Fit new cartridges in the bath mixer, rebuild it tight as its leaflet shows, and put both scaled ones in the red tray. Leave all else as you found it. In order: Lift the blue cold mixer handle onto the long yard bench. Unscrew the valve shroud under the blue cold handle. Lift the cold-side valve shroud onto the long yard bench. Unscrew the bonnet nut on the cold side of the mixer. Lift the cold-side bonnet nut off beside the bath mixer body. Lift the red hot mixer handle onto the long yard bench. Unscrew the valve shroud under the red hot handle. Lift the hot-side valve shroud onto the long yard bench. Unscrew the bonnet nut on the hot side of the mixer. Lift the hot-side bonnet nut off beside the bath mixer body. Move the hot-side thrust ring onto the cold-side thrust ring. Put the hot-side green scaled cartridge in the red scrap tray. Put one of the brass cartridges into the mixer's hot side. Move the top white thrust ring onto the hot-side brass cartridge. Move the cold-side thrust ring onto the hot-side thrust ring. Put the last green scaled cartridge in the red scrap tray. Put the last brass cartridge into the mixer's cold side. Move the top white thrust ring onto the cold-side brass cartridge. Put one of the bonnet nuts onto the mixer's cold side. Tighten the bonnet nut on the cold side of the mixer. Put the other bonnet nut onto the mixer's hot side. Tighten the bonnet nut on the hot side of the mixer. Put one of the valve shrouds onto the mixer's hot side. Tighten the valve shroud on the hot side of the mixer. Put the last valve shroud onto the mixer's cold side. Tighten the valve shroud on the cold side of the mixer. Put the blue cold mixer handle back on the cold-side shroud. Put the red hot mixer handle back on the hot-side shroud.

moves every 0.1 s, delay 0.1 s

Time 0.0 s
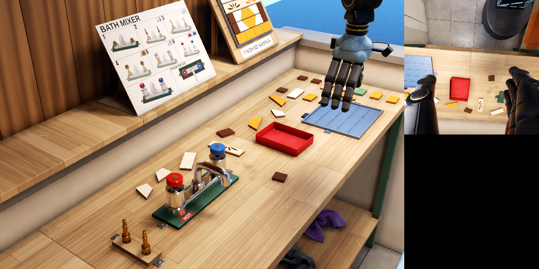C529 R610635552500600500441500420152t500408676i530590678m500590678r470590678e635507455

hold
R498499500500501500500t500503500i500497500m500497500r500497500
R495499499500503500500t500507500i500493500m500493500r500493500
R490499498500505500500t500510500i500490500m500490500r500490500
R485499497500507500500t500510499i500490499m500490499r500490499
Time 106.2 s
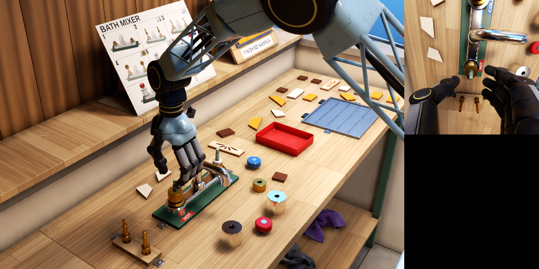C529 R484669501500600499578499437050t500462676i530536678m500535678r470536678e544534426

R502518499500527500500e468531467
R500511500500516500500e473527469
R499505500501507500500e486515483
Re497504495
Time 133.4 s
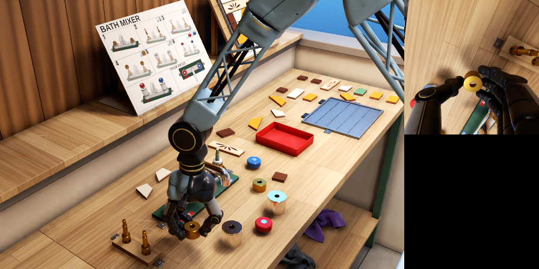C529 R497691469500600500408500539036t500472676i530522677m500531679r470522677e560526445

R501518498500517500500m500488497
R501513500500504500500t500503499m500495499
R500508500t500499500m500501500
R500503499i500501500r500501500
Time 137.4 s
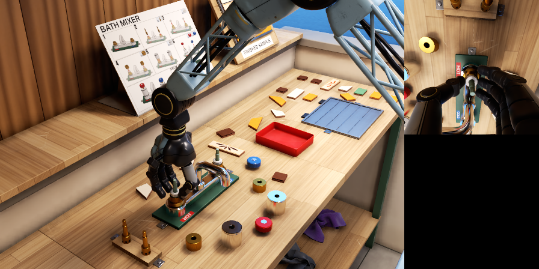C529 R484683501497600502420496560025t500475675i530521677m500523678r470520678e556533453

R501475499t500513495i500495499r500494498
R500474500m500488497r500496499
R500475500t500509498i500498500m500486496
R500476500t500507498i500499500
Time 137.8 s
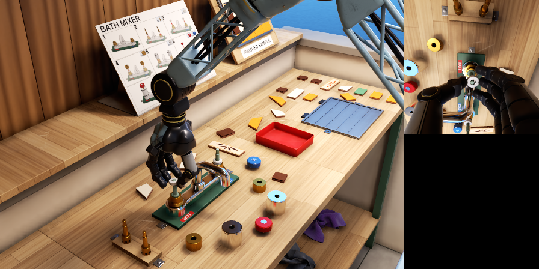C529 R484673501497600502420496560022t500479674i530516676m500525679r470513675e560529450

R501485500t500506499m500488497r500500501
Rt500505499i500501501m500489497r500501501
Rt500503499i500502501m500490497r500502501
Rt500503500i500503501m500491498r500502501
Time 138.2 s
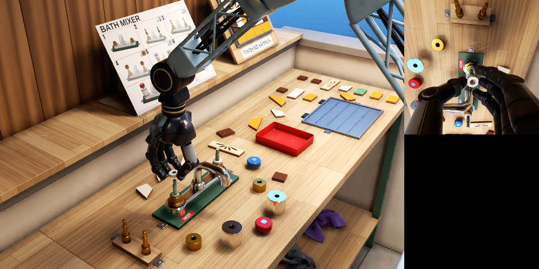C529 R484667501497600502420496560023t500478675i530516676m500525679r470513676e563526449

R500498500t500501500i500503501m500492498r500503501
R503493504t500501500m500493498r500503501
R508488510t500501500i500502501
R517485522i500502500m500494498r500502500
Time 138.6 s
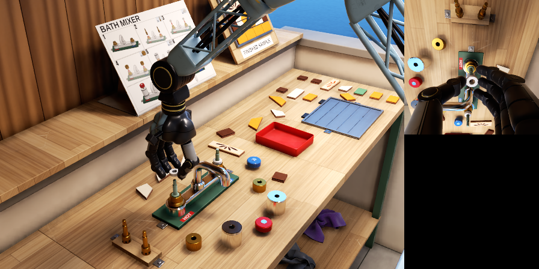C529 R485666502497600502420496560024t500476676i530518677m500524679r470516677e563526449

R526486534t500501499
R532490543t500501499r500501500
R535494546t500502499
R536498547t500505498i500499500m500494498r500499500
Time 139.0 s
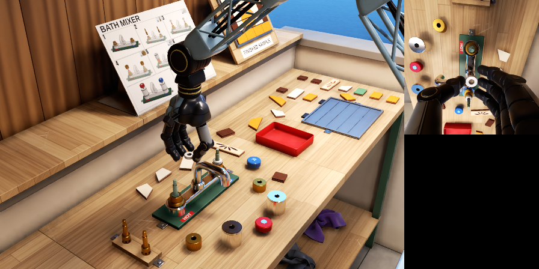C529 R496661516497600502420496560024t500475676i530520677m500523678r470518677e570523453

R536503547t500508498i500498500m500493498r500498500
R534509544
R529513539i500498500m500492498
R520516527m500492498r500499500
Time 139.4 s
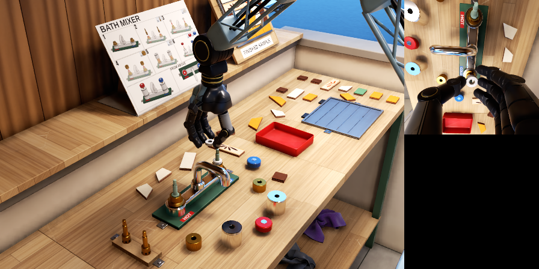C529 R511663534497600502420497560023t500477676i530518677m500523679r470516677e576525462

R511516514t500504499m500492498
R504510505t500503499i500501500m500493498r500501500
R501504501501500500500t500502499
Rt500501499i500502500m500494498r500502500
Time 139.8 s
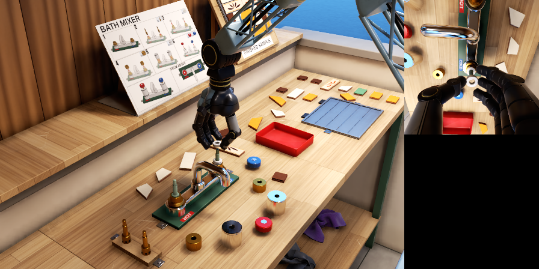C529 R515668540497600502420497560024t500476676i530518677m500523679r470516677e576528468

hold
Rt500503499m500493498
R500506500t500506499i500499500m500493498r500499500
R500513500t500508498i500498500m500492498r500498500
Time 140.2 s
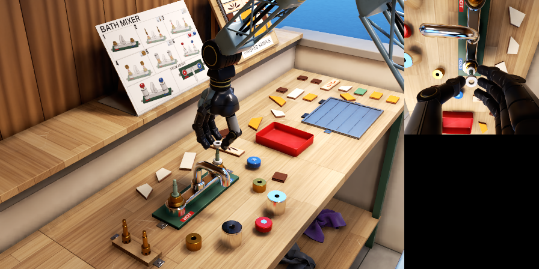C529 R515668540497600502420496560024t500475676i530519677m500522678r470517677e576528468

R500520500
R500521500t500506498
R500519500t500504499m500493498
R500517500t500503499i500501500m500495498
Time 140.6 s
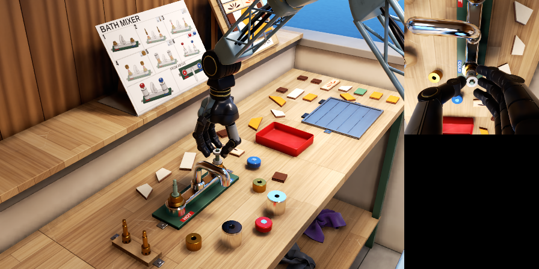C529 R515676540497600502420497560023t500477676i530518677m500523679r470516677e574531470

R500512500t500501500i500501500m500498500
R500507500t500499500m500501500r500501500
R500503500
Rt500499500i500501500r500502500
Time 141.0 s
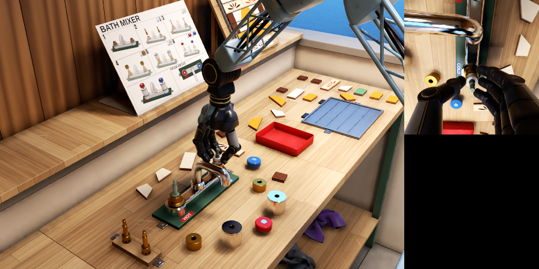C529 R515681540497600502420496560026t500475676i530518677m500525679r470516677e573534472

Rt500499500i500502500m500501500r500502500
Rt500497500i500504500m500503500r500504500
Rt500494499i500506500m500504499r500508500
Rt500496500i500506501m500502500r500508501
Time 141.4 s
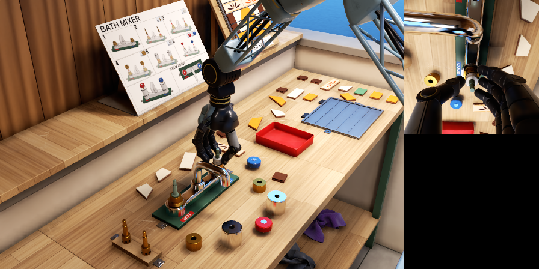C529 R515681540497600502420496560031t500472676i530522677m500527679r470520677e573534472

Rt500498500m500500499r500506501
R500498500i500504501m500501500r500504501
R501489500500500501500t500498500i500504500r500504500
R501479500501500501500i500503500
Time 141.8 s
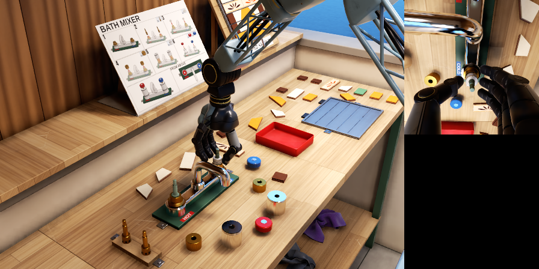C529 R515680540497600502420496560034t500470676i530527678m500528678r470526678e573534472

R501470499501500502500m500501500
R498465497501500502500t500502500i500498500m500498500r500498500
R492465488502500502500t500505500i500495500m500494500r500495500
R483469476502500502500i500495500
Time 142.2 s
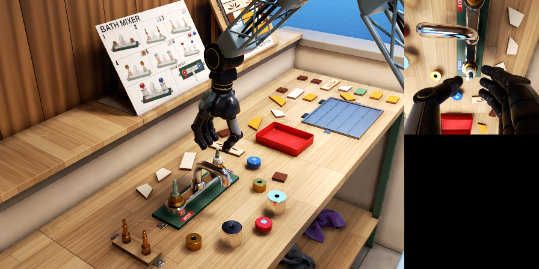C529 R515668540494600504421493560034t500470676i530528678m500528678r470528678e577528468

R473478462502500503500t500505500i500495500m500495500r500495500
R466487454502500503500t500502500i500499500m500498500r500499500
R464497449502500503500t500507498i500496499m500495499r500496499
R463502449502500503500t500502500i500498500m500499500r500499500
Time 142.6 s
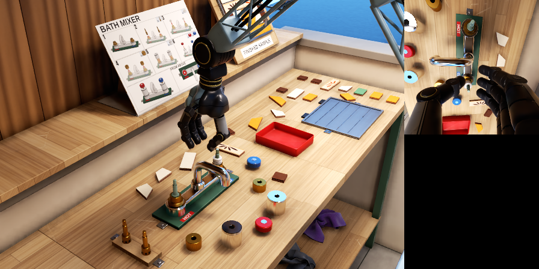C529 R503659524490599508421487560024t500475676i530523678m500522678r470523678e577521457

R465508451502500503500t500504499i500497499m500497499r500498499
R467512455502500503500t500499501i500500501m500501500r500500501
R474516464502500503500
R483518477
